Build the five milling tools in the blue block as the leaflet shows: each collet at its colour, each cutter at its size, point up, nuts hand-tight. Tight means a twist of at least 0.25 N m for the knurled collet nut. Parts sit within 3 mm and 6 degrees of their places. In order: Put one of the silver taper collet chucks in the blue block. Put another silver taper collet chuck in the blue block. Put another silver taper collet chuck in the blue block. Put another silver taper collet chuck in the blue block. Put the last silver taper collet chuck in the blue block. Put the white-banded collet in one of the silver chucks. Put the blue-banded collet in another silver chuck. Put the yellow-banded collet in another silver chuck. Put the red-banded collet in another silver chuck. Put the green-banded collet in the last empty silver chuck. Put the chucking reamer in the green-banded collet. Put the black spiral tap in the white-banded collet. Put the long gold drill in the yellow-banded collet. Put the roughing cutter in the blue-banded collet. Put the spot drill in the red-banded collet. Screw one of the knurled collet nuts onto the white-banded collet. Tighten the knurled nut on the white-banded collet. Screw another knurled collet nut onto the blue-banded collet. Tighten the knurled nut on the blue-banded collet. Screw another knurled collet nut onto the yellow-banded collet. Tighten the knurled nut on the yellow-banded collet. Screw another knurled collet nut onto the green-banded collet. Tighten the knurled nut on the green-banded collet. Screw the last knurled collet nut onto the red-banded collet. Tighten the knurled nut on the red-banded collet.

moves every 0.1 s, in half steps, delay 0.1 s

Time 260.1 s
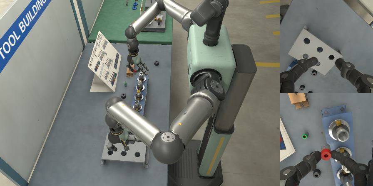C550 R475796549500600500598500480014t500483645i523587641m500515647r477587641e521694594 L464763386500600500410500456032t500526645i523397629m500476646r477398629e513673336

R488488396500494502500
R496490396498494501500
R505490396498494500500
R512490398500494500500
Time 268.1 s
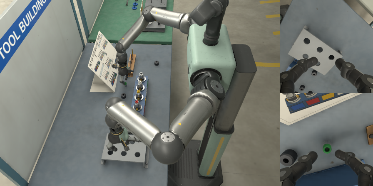C550 R456825558500600500535500594032t500474645i523600631m500524647r477603629e507702581 L464763386500600500410500456032t500526645i523397629m500476646r477398629e513672336

hold
R503514503e499518496
R505528503500498500500e499534494
R507530504e496534491
R503522503e496520491
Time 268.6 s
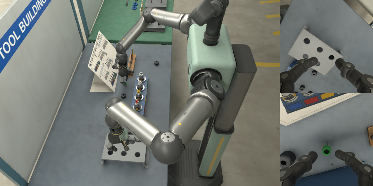C550 R456828558500600500535500594032t500474645i523600631m500524647r477603629e508705581 L464763386500600500410500456032t500526645i523397629m500476646r477398629e513672336

R502512500e498514493
R502504499e494506492
Re495504495
hold
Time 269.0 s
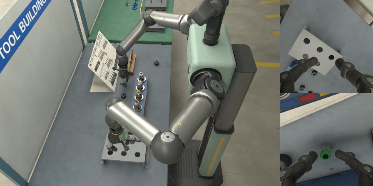C550 R457832558500600500535500594032t500474645i523600631m500524647r477603629e507708580 L464763386500600500410500456032t500526645i523397629m500476646r477398629e513672336

hold
Rt500502500i500502498m500497500
Rt500506500m500494500
hold
Rt500506500m500494500
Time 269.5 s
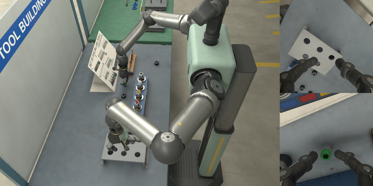C550 R456832558500600500534500594028t500476645i523600632m500521647r477603629e507708580 L464763386500600500410500456032t500526645i523397629m500476646r477398629e513672336

Rt500506500m500494500
Rt500506500m500494500
Rt500501500m500493500
Rt500503498m500494497r500499501
